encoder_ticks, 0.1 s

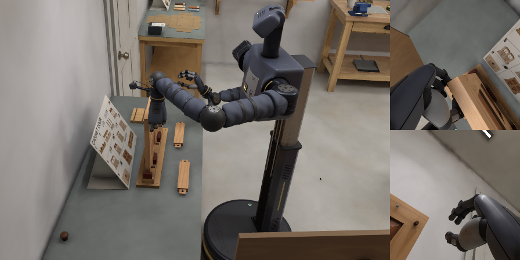R joints -43 19 8 126 39 50 -26, 365 -351 328, 96 -26 5, -4 2 100, 22, tips 15 29 124, 24 65 125, 6 65 125, -10 40 66, -22 39 60. L joints 90 19 -84 83 83 -100 140, 562 37 322, -9 -49 -87, -21 -84 50, 4, tips 18 -32 107, 19 -58 108, 7 -45 64, -10 -42 58, -22 -41 52. Torso joints 791. Base. Camera 759 1440 1268, -22 -80 -56, -97 23 5
1561,2260,2141,3478,2492,2613,1752,22,15,29,124,24,65,125,6,65,125,-10,40,66,-22,39,60,3070,2268,1090,2992,2996,910,3638,4,18,-32,107,19,-58,108,7,-45,64,-10,-42,58,-22,-41,52,791,0,0,2048

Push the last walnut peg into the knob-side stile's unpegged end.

1560,2260,2141,3478,2492,2613,1751,22,15,28,124,24,66,125,6,65,125,-10,40,65,-21,39,60,3070,2268,1090,2992,2996,910,3638,13,18,-27,107,18,-66,108,7,-44,68,-10,-42,60,-21,-40,54,791,0,0,2048
